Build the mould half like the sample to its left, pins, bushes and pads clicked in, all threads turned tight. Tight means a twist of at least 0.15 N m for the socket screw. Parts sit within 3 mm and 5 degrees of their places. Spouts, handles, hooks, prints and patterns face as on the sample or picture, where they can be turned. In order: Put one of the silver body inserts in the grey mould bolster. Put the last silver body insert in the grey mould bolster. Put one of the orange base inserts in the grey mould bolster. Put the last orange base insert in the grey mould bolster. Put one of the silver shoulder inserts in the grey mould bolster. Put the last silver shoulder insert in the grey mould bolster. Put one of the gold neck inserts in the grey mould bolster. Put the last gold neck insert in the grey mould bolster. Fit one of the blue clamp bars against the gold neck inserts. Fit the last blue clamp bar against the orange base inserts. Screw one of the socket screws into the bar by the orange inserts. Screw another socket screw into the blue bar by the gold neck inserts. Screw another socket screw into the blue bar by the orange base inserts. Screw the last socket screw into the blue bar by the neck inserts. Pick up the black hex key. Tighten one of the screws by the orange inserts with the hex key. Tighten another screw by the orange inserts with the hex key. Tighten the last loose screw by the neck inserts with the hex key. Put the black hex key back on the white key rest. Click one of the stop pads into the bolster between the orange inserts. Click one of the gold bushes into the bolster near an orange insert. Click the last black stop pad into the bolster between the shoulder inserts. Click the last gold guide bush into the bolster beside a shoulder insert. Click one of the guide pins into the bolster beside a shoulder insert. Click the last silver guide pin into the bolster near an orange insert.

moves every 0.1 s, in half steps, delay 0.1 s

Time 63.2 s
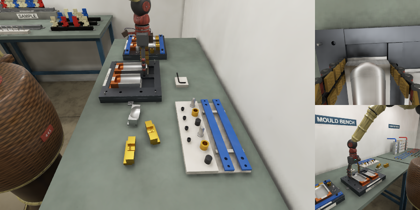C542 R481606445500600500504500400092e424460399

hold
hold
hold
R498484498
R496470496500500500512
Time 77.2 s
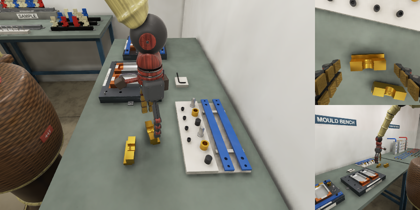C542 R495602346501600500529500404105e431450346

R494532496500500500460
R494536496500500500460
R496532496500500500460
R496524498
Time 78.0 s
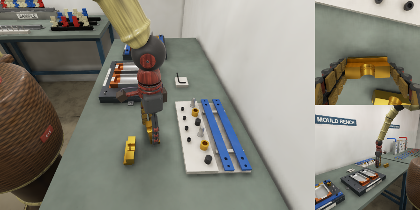C542 R495612345501600500529500404084e435456346

R498498498500500500490
R498498498500500500490
hold
hold
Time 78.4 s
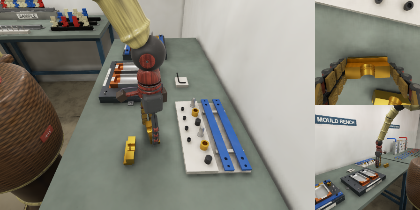C542 R495612345500600500529500404084e436456346

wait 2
R498486498
R498470500
R500440500
R498420504
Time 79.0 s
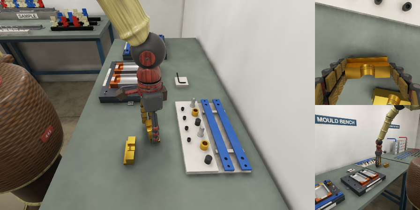C542 R495608345500600500529500404084e433452346

R496416518
R494430540500504500500
R494456572500506500500
R492480600500508500500
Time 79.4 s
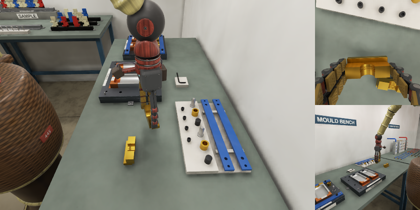C542 R494595351501600500528499404084e427446348

R492490622502508500500
R491492632502508500500
R489492634502510500500
R487494634502510500500
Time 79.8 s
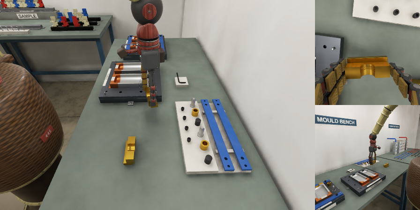C542 R492594380500600499521499402084e425445363

R489492634502510500500
R491494634502510500500
R491494634502510498500
R489494634502510498500
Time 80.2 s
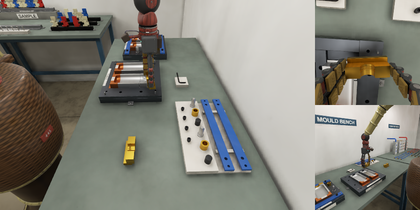C542 R491594404500600499514499401084e425448374

R489492636502508500500
R491492632502508500500
R492494620502508500500
R492496600504508498500
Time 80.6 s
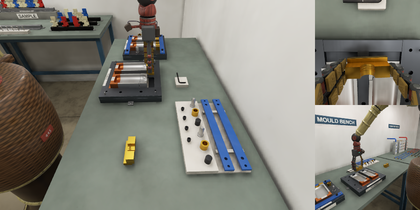C542 R489594432500600499508499400084e424452388

R494502568
R496504540502504500500
R498500516502502500500
hold
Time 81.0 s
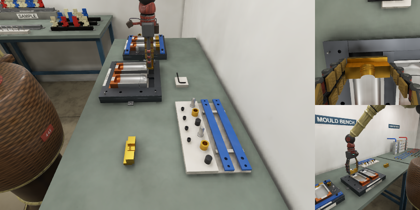C542 R488596446500600500504500400084e424457397

R498494498
R496494498
hold
hold
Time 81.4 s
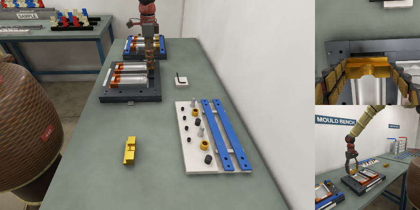C542 R488596446501600500505500400084e424457397

R500494498
R500496498
R500506498
R500516500
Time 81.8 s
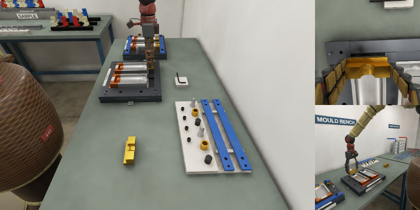C542 R489597446501600500505500400084e425458397

R500522498
R500518500
R498508498
R496500496
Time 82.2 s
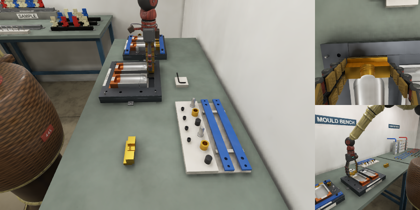C542 R489602446500600500505500400084e426461398

R496498494
R496502496
R496506498
R498508498
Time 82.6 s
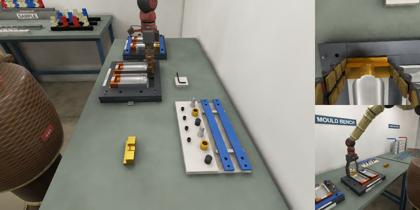C542 R489604445501600500505500400084e427462398

R498506498
R498502498
hold
hold
hold
